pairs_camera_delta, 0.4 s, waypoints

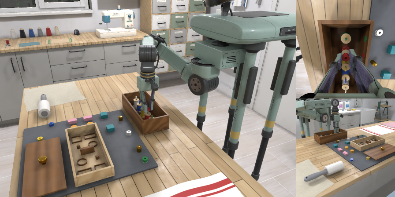R -1 38 1042, 0 89 45, -92 18 -35, 19. Base. Camera 585, 0 -89 -45

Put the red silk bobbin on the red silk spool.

position x=+0 y=+9 z=+4 rotation rx=-0.1 ry=+0.0 rz=+0.1 grip=-6 | base forward=+0 left=+0 turn_left=+0.0
